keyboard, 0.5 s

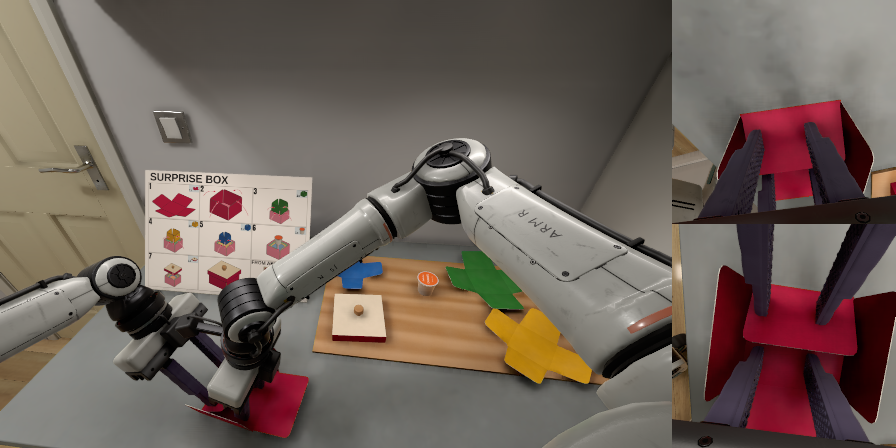R -154 535 239, -17 98 5, 27 0 96, 43. L -212 521 255, 46 88 -13, 27 0 96, 43. Base. Camera 550, 0 56 83, 100 0 0

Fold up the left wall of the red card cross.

L> f2
